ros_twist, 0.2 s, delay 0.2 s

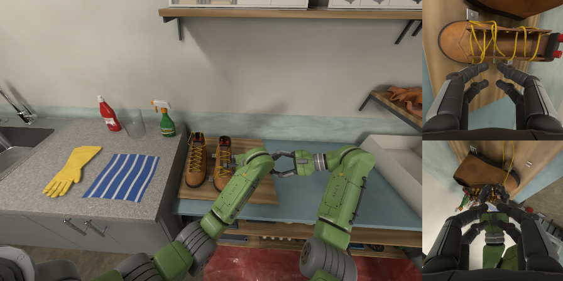R 539 -203 230, 29 81 -50, -83 -5 -56, 14, tips 18 -15 147, 18 15 147, -18 15 146, -18 -15 147. L 593 -84 135, 55 15 -82, 83 4 56, 14, tips 19 15 146, 18 -15 147, -18 -15 147, -18 15 147. Base. Camera 116 12 728, 74 4 -67, 6 -100 0

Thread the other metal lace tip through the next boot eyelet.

right_twist: {linear: {x: 0.000, y: 0.000, z: 0.000}, angular: {x: 0.00, y: 0.00, z: 0.00}}
right_gripper: {position: 0.014}
right_thumb: {thumb_x: 0.000, thumb_y: 0.000, thumb_z: 0.000}
right_index: {index_x: 0.000, index_y: 0.000, index_z: 0.000}
right_middle: {middle_x: 0.000, middle_y: 0.000, middle_z: 0.000}
right_ring: {ring_x: 0.000, ring_y: 0.000, ring_z: 0.000}
left_twist: {linear: {x: 0.019, y: 0.014, z: -0.026}, angular: {x: 0.00, y: 0.00, z: 0.00}}
left_gripper: {position: 0.013}
left_thumb: {thumb_x: 0.000, thumb_y: 0.000, thumb_z: 0.000}
left_index: {index_x: 0.000, index_y: 0.000, index_z: 0.000}
left_middle: {middle_x: 0.000, middle_y: 0.000, middle_z: 0.000}
left_ring: {ring_x: 0.000, ring_y: 0.000, ring_z: 0.000}
cmd_vel: {linear: {x: 0.000, y: 0.000}, angular: {z: 0.00}}
